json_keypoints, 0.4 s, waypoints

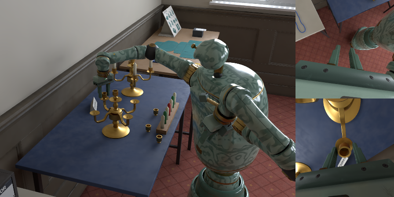R 540 -474 177, 0 1 -100, 89 45 0, 43. L 334 351 383, 14 -41 -90, -94 -34 1, 26. Base. Camera 813 1160 985, -28 -85 -45, -96 29 3
{"right": {"points": [540.3, -474.9, 296.8, 512.5, -487.9, 176.7, 568.3, -459.7, 177.0]}, "left": {"points": [317.2, 400.3, 491.2, 312.4, 343.6, 383.1, 355.7, 359.2, 382.8]}, "base": [0.0, 0.0, 0.000]}

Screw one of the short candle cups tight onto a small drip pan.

{"right": {"points": [541.2, -474.9, 295.9, 532.2, -478.3, 175.9, 550.1, -469.3, 175.9]}, "left": {"points": [317.3, 400.3, 491.2, 312.6, 343.6, 383.0, 355.8, 359.2, 382.7]}, "base": [0.0, 0.1, 0.000]}
